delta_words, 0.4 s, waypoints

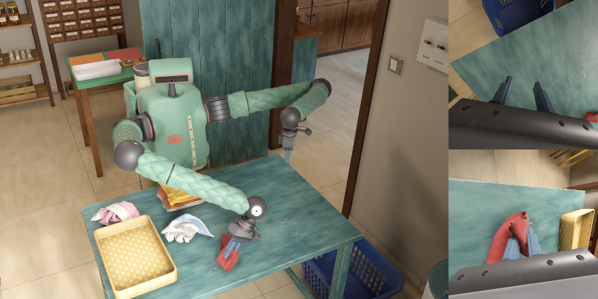R 5 1241 1209, -49 79 -36, -64 -61 -47, 16. L 277 1121 1689, 0 100 0, -20 0 -98, 44. Base. Camera 1282, 0 54 84, 100 1 0

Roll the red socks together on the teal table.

R right 1 down 2 tipaway 9 tipright 12 open 4 L right 0 B500500500
